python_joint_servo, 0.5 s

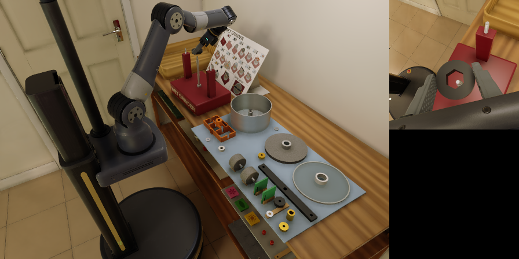R joints -17 48 51 38 101 64, 509 280 290, -47 49 -73, 72 69 0, 54. Torso joints 515. Base. Camera -44 -858 841, 31 70 -65, 89 -46 -7
arm.servo_j([-0.296, 0.839, 0.885, 0.667, 1.762, 1.119])
arm.gripper.move(0.054)
torso.move(0.515)
base.move(0.000, 0.000, 0.000)

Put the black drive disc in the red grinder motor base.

arm.servo_j([-0.297, 0.897, 0.996, 0.656, 1.617, 1.018])
arm.gripper.move(0.044)
